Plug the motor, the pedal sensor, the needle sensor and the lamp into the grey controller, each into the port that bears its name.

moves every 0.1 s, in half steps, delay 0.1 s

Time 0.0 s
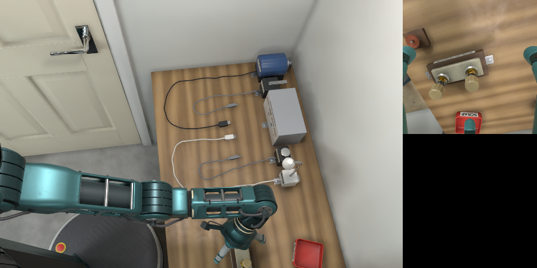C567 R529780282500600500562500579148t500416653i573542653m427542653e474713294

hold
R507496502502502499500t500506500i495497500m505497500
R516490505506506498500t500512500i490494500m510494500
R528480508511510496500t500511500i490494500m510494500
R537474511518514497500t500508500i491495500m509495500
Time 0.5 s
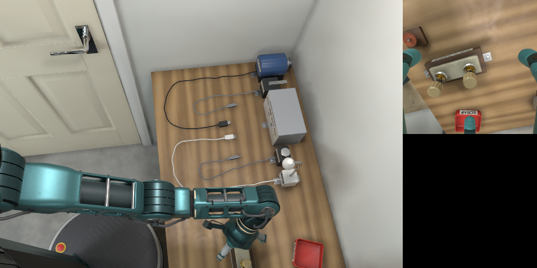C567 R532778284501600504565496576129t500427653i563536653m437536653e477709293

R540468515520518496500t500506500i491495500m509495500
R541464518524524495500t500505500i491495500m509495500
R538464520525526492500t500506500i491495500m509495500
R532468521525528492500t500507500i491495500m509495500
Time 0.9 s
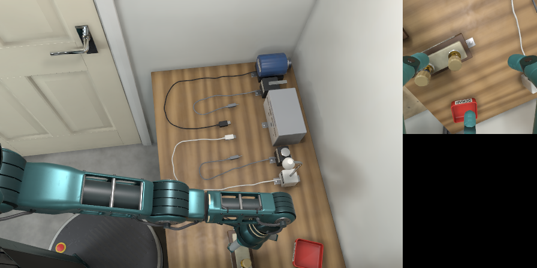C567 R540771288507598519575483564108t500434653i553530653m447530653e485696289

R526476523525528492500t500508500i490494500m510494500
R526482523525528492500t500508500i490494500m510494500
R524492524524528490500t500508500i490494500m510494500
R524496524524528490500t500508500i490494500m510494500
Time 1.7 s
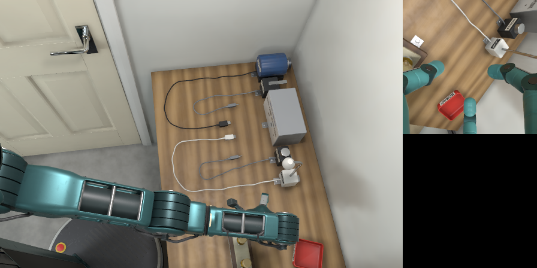C567 R550767298532585543588457520057t500457653i529517653m471517653e483701284

R504504526526526488500t500509499i498499499m502499499
R498500526526526488500t500509497i486492495m514492495
R487494527525526486500t500503500i499499500m501499500
R477488526525526486500t500505499i495497498m505497498
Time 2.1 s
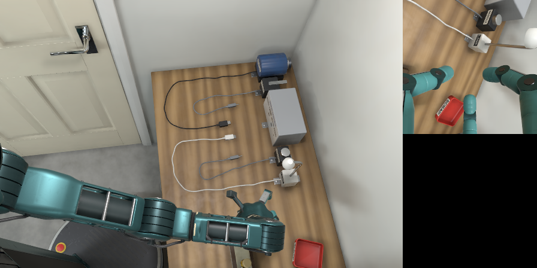C567 R550767304547574549586448495037t500468651i521512651m479512651e473714283

R467478527525526486500t500515495i485492493m515492493
R458468526525526486500t500500501i504502501m496502501
R451458526524526488500
R445448524524526488500
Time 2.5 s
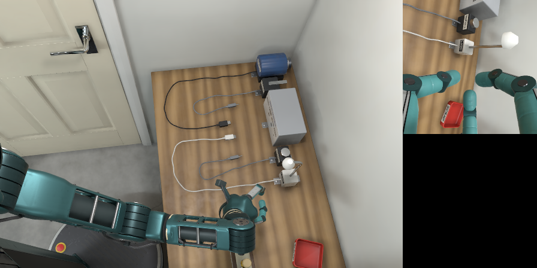C567 R543760309562560549577444471036t500471652i522512651m478512651e456729284

R440438523522528491500
R438432522523528493500
R439430519522528495500
R444434515520526496500
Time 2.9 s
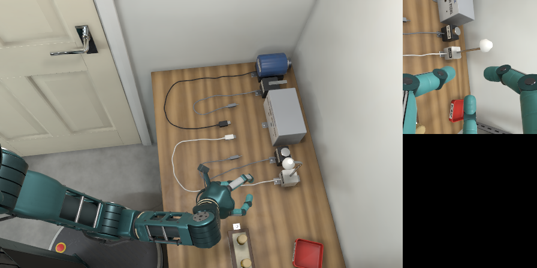C567 R530747313575550544566447448044t500469653i526515652m474515652e440738287

R452440513518522498500
R457450511516516499500
R467460508513512500500
R473468506510510499500
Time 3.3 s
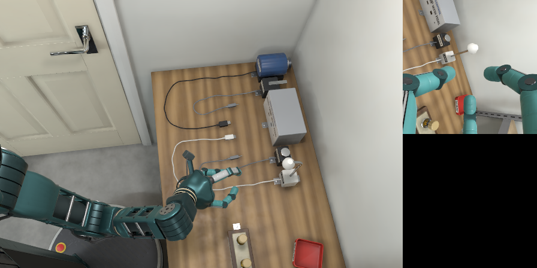C567 R521736315580545539558453434044t500469653i526515652m474515652e433741288

R482480503508508500500
R492492502
hold
hold
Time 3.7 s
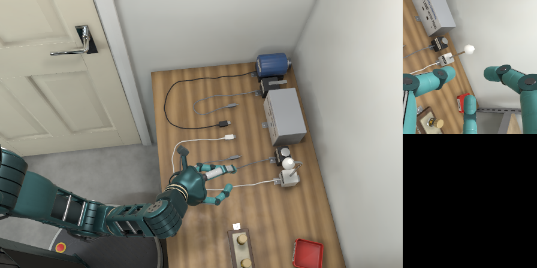C567 R519733316582544537556455430044t500469653i526515652m474515652e431741288

hold
B500500502
B500500508
B500500516
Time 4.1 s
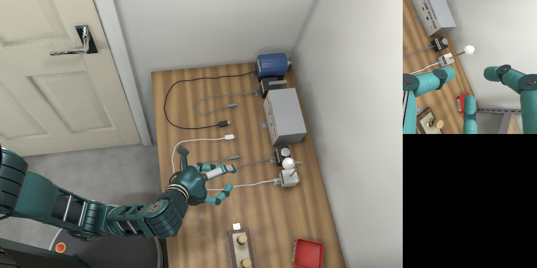C567 R519733316581544538556455431044t500469653i526515652m474515652e430741288

B500500526
B500500534
R499500503 B500500542
B500500548
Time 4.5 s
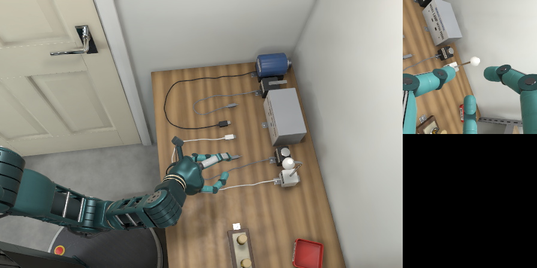C567 R515733327578544545562455436044t500469653i526515652m474515652e429741291

B500500555
B500500562
R498500501500498500500 B500500568
B500500573
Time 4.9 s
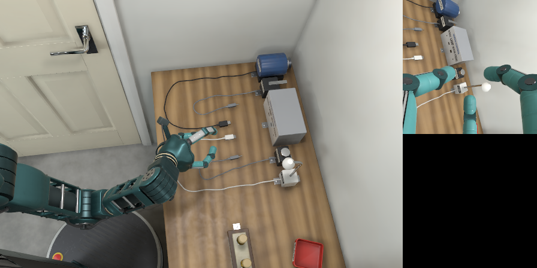C567 R504733347569544558573455448044t500469653i526515652m474515652e426741297

B500500578
B500500582
B500500584
B500500586
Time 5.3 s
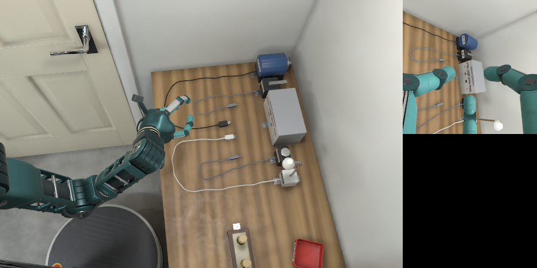C567 R485733370553544572583455466044t500469653i526515652m474515652e420741303

B500500589
B500500589
B500500589
B500500587
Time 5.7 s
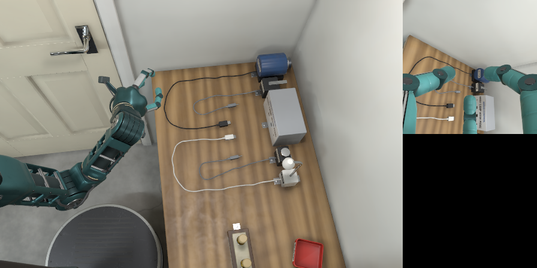C567 R458733389534544583589455488044t500469653i526515652m474515652e413741308

B500500586
B500500584
B500500580
B500500575
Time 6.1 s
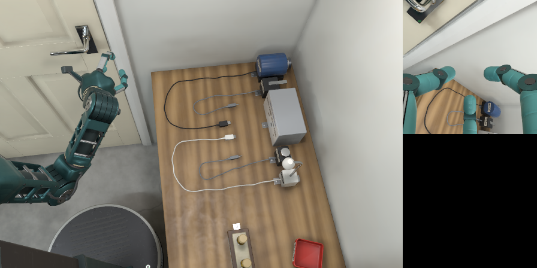C567 R430733400513544589589455509044t500469653i526515652m474515652e404741311

B500500570
B500500565
B500500559
B500500552
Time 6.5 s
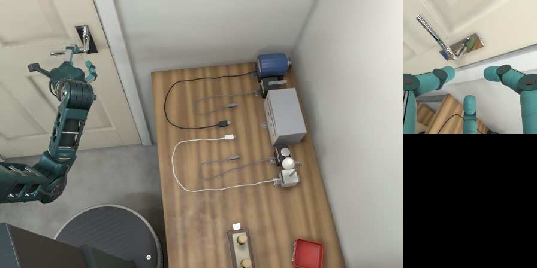C567 R406733404496544590586455525044t500469653i526515652m474515652e397741312

B500500544
B500500536
R503500501 B500500528
B500500521
